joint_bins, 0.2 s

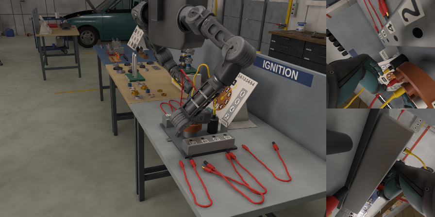R joints -31 5 -77 73 46 56 -149, 51 158 884, 99 -3 -12, 3 100 1, 8, tips 11 34 124, 17 58 125, 3 57 126, -13 53 123. L joints 43 75 -102 101 -65 101 -58, 78 343 955, -62 -78 -11, 77 -63 11, 28, tips 15 -25 125, 21 -68 126, 4 -68 126, -12 -68 122. Torso joints 504. Base. Camera 950 1231 1500, -54 -74 -39, -81 58 2

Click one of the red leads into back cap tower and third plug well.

128 128 128 127 128 128 128 0 128 128 128 128 128 128 128 128 128 128 128 128 128 128 128 128 128 128 128 74 128 128 128 128 128 128 128 128 128 128 128 128 128 128 128 128
